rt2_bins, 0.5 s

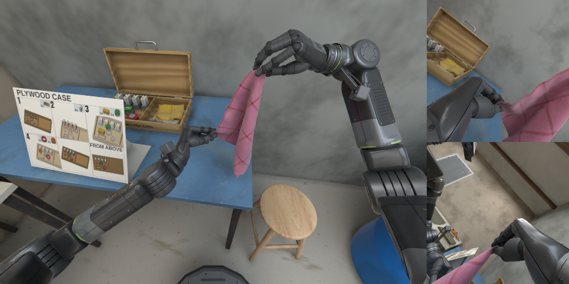R 502 -110 389, 10 87 -48, -28 49 83, 0, tips 12 43 124, 21 49 125, 4 52 126, -13 47 122, -27 49 109. L 514 2 178, 41 -89 -18, -91 -39 -14, 0, tips 14 -41 125, 21 -54 127, 4 -51 126, -13 -47 122, -28 -49 109. Base. Head 0 42. Camera 115 -1 560, 69 0 -73, 0 -100 0

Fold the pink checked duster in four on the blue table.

0 128 128 128 128 128 128 255 128 128 128 128 128 128 128 128 128 128 128 128 128 128 128 128 129 129 130 128 128 255 128 128 128 128 128 128 128 128 128 128 128 128 128 128 128 128 128 128 128 128
